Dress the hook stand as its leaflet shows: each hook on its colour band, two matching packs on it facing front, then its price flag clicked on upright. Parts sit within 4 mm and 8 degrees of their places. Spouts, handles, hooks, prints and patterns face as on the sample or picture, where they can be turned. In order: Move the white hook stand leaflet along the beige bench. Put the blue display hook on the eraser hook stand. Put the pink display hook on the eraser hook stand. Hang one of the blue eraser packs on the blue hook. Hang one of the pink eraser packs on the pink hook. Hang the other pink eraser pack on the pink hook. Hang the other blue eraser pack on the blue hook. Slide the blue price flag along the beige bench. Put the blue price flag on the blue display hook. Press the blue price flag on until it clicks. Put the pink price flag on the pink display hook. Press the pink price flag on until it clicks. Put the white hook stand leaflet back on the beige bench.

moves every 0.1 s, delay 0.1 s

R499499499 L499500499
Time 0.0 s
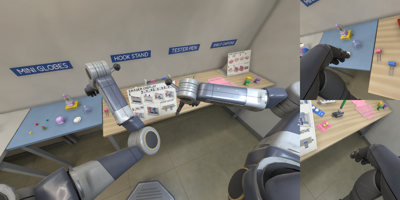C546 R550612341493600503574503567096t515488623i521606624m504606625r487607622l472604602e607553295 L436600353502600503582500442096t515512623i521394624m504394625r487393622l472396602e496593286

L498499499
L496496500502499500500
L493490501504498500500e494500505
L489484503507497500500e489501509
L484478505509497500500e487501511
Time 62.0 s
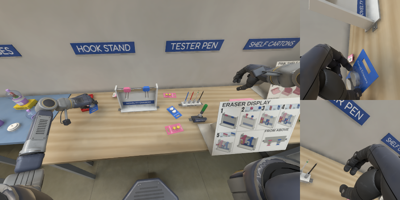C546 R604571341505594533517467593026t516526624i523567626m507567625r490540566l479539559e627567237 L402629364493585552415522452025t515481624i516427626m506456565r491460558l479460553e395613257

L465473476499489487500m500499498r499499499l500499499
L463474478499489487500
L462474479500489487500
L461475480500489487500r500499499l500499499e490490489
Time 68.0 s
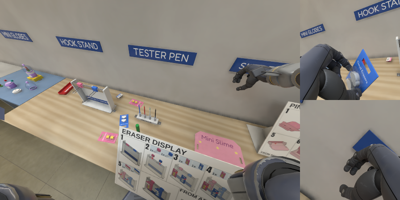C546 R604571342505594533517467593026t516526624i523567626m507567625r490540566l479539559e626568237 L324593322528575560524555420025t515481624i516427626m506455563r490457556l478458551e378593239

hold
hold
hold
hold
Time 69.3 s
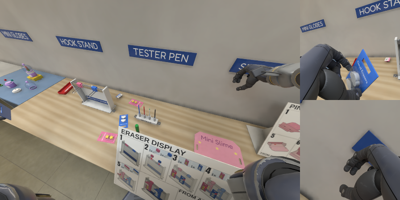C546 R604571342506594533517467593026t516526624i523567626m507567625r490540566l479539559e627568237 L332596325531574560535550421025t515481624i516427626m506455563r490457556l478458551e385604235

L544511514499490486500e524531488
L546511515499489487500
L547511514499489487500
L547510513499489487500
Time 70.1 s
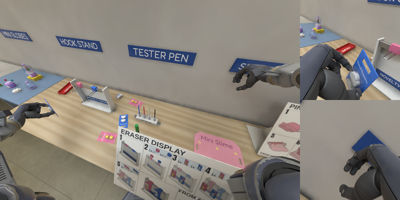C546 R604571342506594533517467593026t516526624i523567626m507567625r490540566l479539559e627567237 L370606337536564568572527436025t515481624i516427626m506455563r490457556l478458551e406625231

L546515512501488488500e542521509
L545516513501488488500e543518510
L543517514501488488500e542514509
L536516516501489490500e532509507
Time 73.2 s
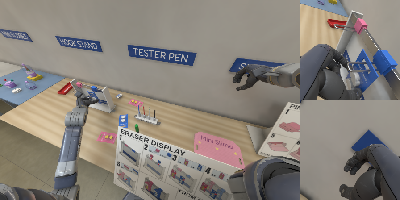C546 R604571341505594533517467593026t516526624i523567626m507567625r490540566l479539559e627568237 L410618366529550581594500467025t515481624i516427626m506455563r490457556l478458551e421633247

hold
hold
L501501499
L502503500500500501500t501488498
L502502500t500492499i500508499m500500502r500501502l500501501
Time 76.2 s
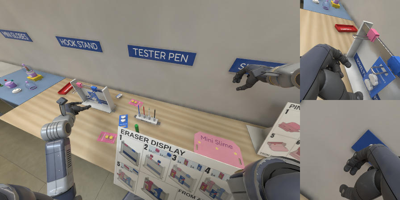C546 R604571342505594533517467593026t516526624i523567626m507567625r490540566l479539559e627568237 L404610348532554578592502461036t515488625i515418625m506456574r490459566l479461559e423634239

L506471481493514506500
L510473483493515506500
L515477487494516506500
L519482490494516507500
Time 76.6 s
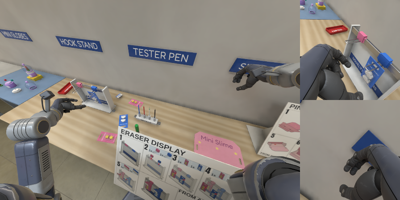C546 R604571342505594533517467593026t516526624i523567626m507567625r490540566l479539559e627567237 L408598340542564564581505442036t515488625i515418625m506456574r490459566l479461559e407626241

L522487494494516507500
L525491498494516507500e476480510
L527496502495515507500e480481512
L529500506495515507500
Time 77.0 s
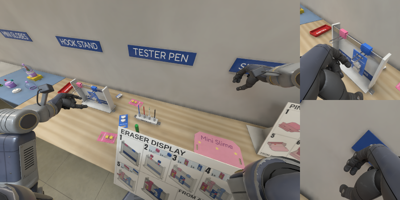C546 R604571342506594533517467593026t516526624i523567626m507567625r490540566l479539559e627568237 L419594338548575547564507423036t515488625i515418625m506456574r490459566l479461559e397618246

L531504509495516507500
L533507513496516508500
L534510516497515508500
L535513519497515508500
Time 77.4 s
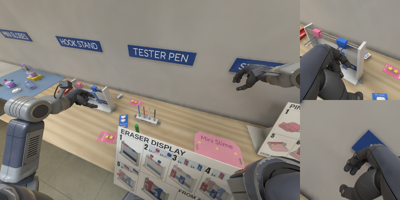C546 R604571342506594533517467593026t516526624i523567626m507567625r490540566l479539559e627567237 L433597342547583530543508410036t515488625i515418625m506456574r490459566l479461559e394612256

L535516523497515509500e499486529
L534518526497515509500
L533520528497514509500
L533522530497514510500
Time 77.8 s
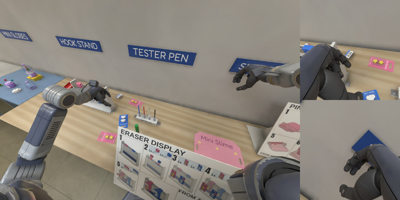C546 R604571341506594533517467593026t516526624i523567626m507567625r490540566l479539559e627567237 L448605352541590515520507402036t515488625i515418625m506456574r490459566l479461559e395606270

L531523533498514510500
L528523535498513510500e515483535
L525524536498513511500e518482535
L523525537499513511500e522483534
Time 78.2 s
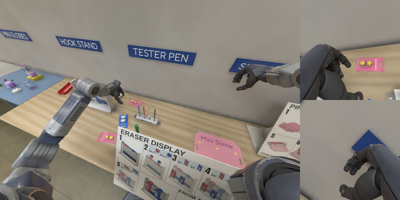C546 R604571341506594533517467593026t516526624i523567626m507567625r490540566l479539559e627568236 L461615367527596503498504400036t515488625i515418625m506456574r490459566l479461559e402599285

L520527538499513511500e526483533
L516527537498512512500
L511526532498511511500
L506524526499510509500
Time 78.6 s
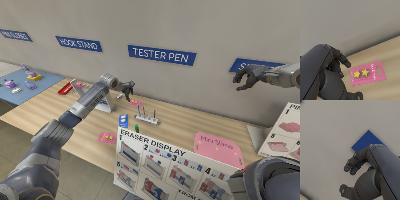C546 R604571341506594533517467593026t516526624i523567626m507567625r490540566l479539559e627568236 L469626381512599496480499402036t515488625i515418625m506456574r490459566l479461559e411593296

L502521517500508508500
L500517508500506506500
L499510503500503503500
hold
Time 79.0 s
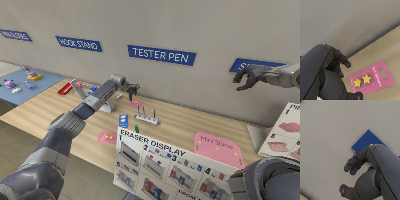C546 R604571341505594533517467593026t516526624i523567626m507567625r490540566l479539559e626568236 L471636389498600493467493406036t515488625i515418625m506456574r490459566l479461559e421591302

hold
hold
L499507499
L499514499499500500500
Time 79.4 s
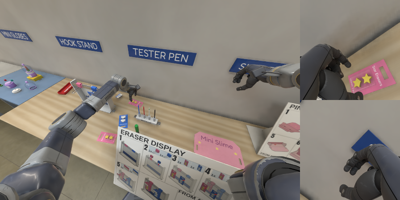C546 R604571341505594533517467593026t516526624i523567626m507567625r490540566l479539559e627568236 L471638390498600494467493406036t515488625i515418625m506456574r490459566l479461559e421591302

L499517499
L499515499
L499513499
L499510499t500495500i500504500
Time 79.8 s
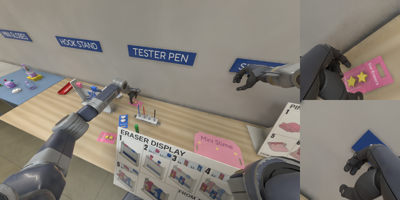C546 R604572341505594533517467593026t516526624i523567626m507567625r490540566l479539559e626568236 L471644390498600493467492406036t515488625i515418625m506456574r490459566l479461559e423593301

L499506498i500505500
L499503498t500495500i500505500
L499501499t500496500i500505500
Lt500496500i500505500
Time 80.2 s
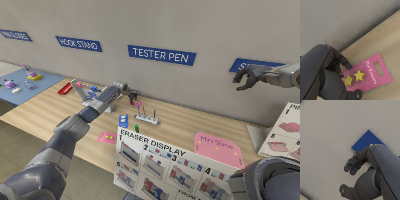C546 R604571341505594533517467593026t516526624i523567626m507567625r490540566l479539559e627568236 L470647389498600493467492406029t515484625i515423625m506456574r490459566l479461559e423595301

Lt500496500i500505500
Lt500496500i500505500
Lt500501500i500505500
Li500505500
Lt500497499i500502499
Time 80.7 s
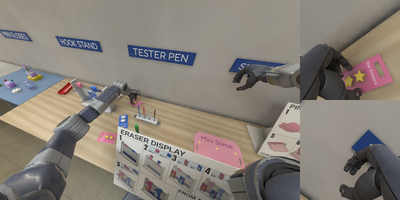C546 R604571341505594533517467593026t516526624i523567626m507567625r490540566l479539559e626568236 L471647390498600493467493406024t515482625i515428626m506456574r490459566l479461559e423595301

Lt500490499i500504499m500500499r500500499l500500499
Lt501486497i501508498m500500497r500500497l501500497
L499494498501498499500t501487498i501511498
L499487498501496498500m500500497r500500497e494495500
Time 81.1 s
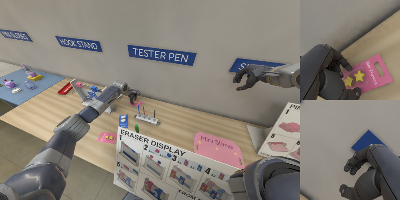C546 R604571341505594533517467593026t516526624i523567626m507567625r490540566l479539559e627568236 L471647390498600493467492406022t515479624i515428625m506456573r490459565l479461558e423595301

L499478497502494497500i501512498m500500497r500500497l501500497
L498469495504492495500m500500497
L496459490505489493500m500500497r500500497
L492452487506486492500m500500497r499500497l500500498
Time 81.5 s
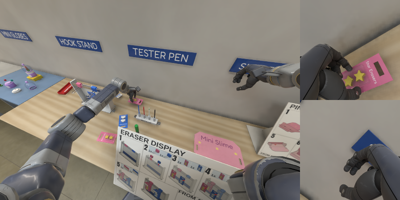C546 R604571341505594533517467593026t516526624i523567626m507567625r490540566l479539559e626568236 L470636388505600497478499403021t515478624i515428625m506456569r491460560l480461555e416594299

L489450485507486492500e478496489
L486451483508486492500m500500497r500499498l500499498e478496488
L483454482508486492500e479499486
L480457481508486491500e482502485
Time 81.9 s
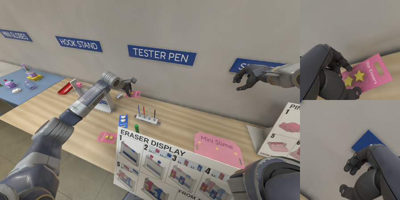C546 R604571341505594533517467593026t516526624i523567626m507567625r490540566l479539559e627568236 L466614382516598511500512401021t515478624i515429625m507456565r490459558l479460552e406593293

L477460480509487490500t500489498m500499498r499499499l500499499e483505483
L475464480509487490500e483507481
L472467480509488491500
L470470480510489491500r500499499l500499499
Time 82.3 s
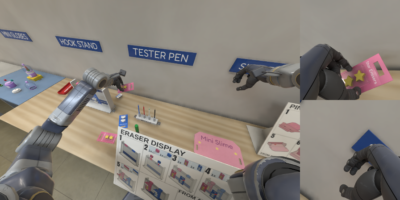C546 R604571341505594533517467593026t516526624i523567626m507567625r490540566l479539559e627568236 L456597375526592529523523405022t515478624i515429625m507455563r490458557l479459551e399596285

L468475480510489490500
L466478481510489489500
L464482481510490488500e493520469
L462487481511491488500e496522466
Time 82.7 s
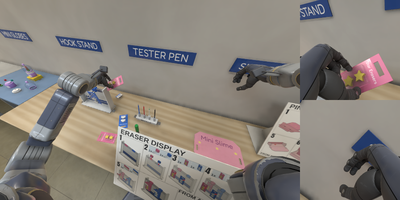C546 R604571341505594533517467593026t516526624i523567626m507567625r490540566l479539559e627568236 L442585367534581548542532415022t515478624i515429625m507455563r490458556l478458551e395604272

L461491482511491488500e502526464
L460495483511491488500e508528464
L460500484510492487500
L460505485510493486500
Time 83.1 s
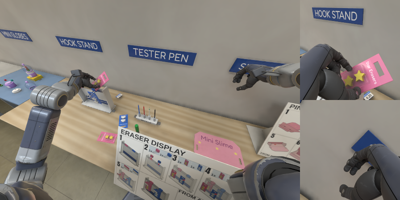C546 R604571341505594533517467593026t516526624i523567626m507567625r490540566l479539559e627568237 L425582361540565565560535428022t515478624i515429625m507455563r490458556l478458551e398616256

L459510487510494486500
L460514488510494486500
L460519489510494485500e527521473
L461523490509494485500e526517477
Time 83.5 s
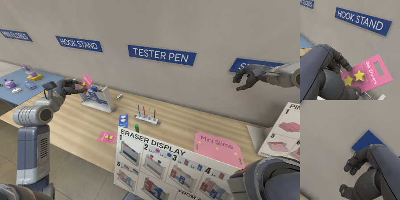C546 R604571341505594533517467593026t516526624i523567626m507567625r490540566l479539559e627568237 L407586356545545577573530439022t515478624i515429625m507455563r490458556l478458551e409628243

L462527492508495485500e525514483
L463531495508495484500e523511487
L465535497508495484500
L468538499508495484500
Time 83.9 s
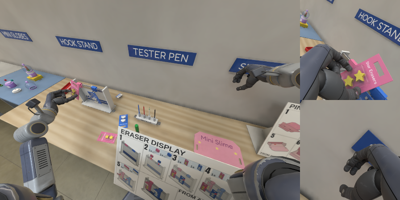C546 R604571342505594533517467593026t516526624i523567626m507567625r490540566l479539559e627568237 L390598354547523585584518449022t515478624i515429625m507455563r490458556l478458551e419633237

L471540502507495483500
L475540505507496483500
L481536509506496485500
L487530511505496487500
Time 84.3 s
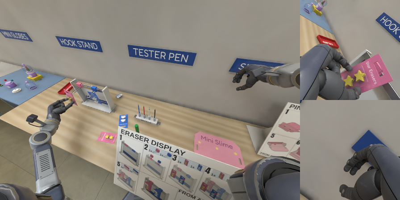C546 R604571342505594533517467593026t516526624i523567626m507567625r490540566l479539559e627568237 L378615356544502590590501456022t515478624i515428625m507455563r490458556l478458551e423634238

L495520512504497489500
L500510511503498491500
L501503506
L500500501500499499500
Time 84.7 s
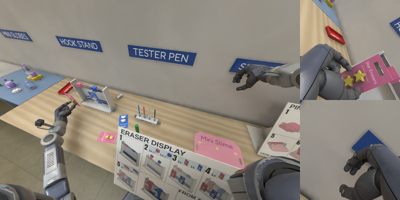C546 R604571341506594533517467593026t516526624i523567626m507567625r490540566l479539559e627568237 L376622362541491591590490459022t515478624i515428625m507455563r490458556l478458551e423634241

hold
hold
hold
hold
L500499500
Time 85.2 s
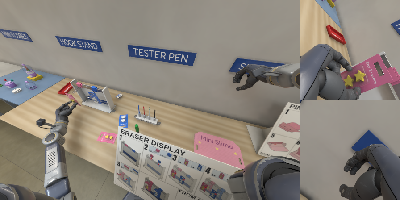C546 R604571341506594533517467593026t516526624i523567626m507567625r490540566l479539559e627568237 L376622362540491591591489459022t515478624i515428625m507455563r490458556l478458551e423634241

L501498500
hold
hold
hold
L502500504502499500500
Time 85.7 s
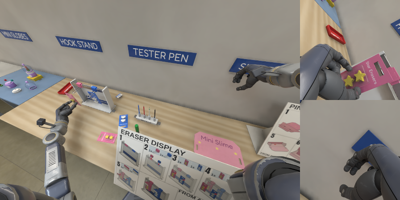C546 R604571341505594533517467593026t516526624i523567626m507567625r490540566l479539559e627568237 L376622362540491591591490459022t515478624i515428625m507455563r490458556l478458551e423634241

L505500510503499500500
L506500513502499500500
L505498513
L505499513
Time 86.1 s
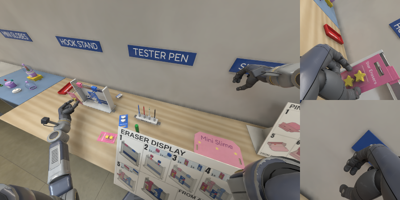C546 R604571342506594533517467593026t516526624i523567626m507567625r490540566l479539559e627568237 L378622366539489592591491460022t515478624i515428625m507455563r490458556l478458551e424634243

L505498514
L505498515
L505499514
L504500510
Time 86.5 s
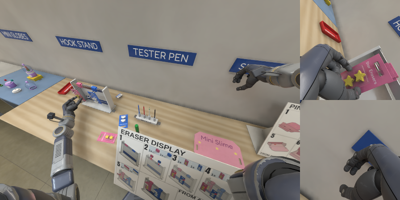C546 R604571341506594533517467593026t516526624i523567626m507567625r490540566l479539559e627568237 L381621374539489592591491460022t515478624i515428625m507455563r490458556l478458551e422633249

L502500505
L501499502
hold
hold
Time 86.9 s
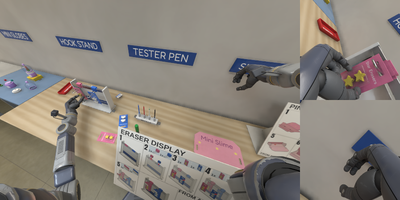C546 R604571341505594533517467593026t516526624i523567626m507567625r490540566l479539559e627568236 L382621376538489592591491461022t515478624i515428625m507455563r490458556l478458551e422633250

hold
L500502499500500501500
L501504499t500492498i502509498
L501503499t500497500i501503500
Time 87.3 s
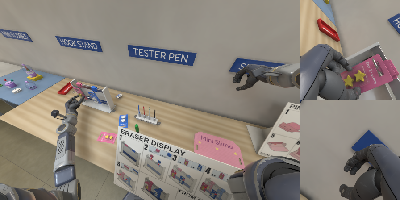C546 R604571341505594533517467593026t516526624i523567626m507567625r490540566l479539559e627568237 L382622376539489592591492460022t515478624i515428625m507455563r490458556l478458551e423633251

Lt500501500i500499500
L500501499t499502500i499498500
Lt499503500i499497500
Lt499504500i499496500
